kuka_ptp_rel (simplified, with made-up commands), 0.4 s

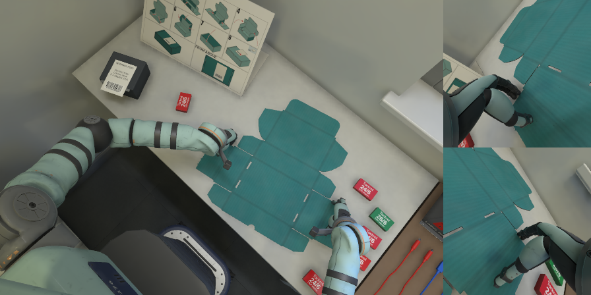R joints 34 31 -28 74 57 -69 23, 549 -229 19, -11 -5 -99, 93 34 -12, 81, tips 13 -10 103, 18 89 104, 4 91 106. L joints 40 35 -53 88 54 -85 83, 488 154 20, -22 -1 -98, -97 -6 22, 45, tips 13 -11 105, 18 -68 105, 4 -68 105. Torso joints 310. Base. Camera 251 -50 1058, 21 19 -96, 69 -73 1

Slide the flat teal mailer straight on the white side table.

R: PTP_REL {A1 -10.98, A2 1.70, A3 0.19, A4 18.66, A5 -6.84, A6 -7.56, A7 15.86}
R: SET_middle({middle_x 0.0, middle_y -1.2, middle_z -0.5})
L: PTP_REL {A1 -4.68, A2 5.90, A3 -0.26, A4 9.26, A5 -0.25, A6 1.17, A7 -2.73}
L: GRIP(44.7)
